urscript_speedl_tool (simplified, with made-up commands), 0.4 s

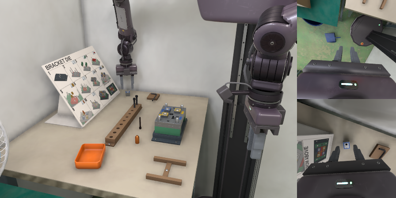R -122 477 1290, 1 100 0, 99 -1 12, 44. L 247 347 497, 0 100 0, 14 0 99, 24. Camera 531, 0 39 92, 100 1 0

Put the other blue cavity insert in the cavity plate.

right: speedl(in_tool([0.000, -0.001, 0.057, -0.01, 0.00, -0.04]), a=5)
right: rq_move(154)
left: speedl(in_tool([0.000, 0.000, 0.000, 0.00, 0.00, 0.00]), a=5)
left: rq_move(199)
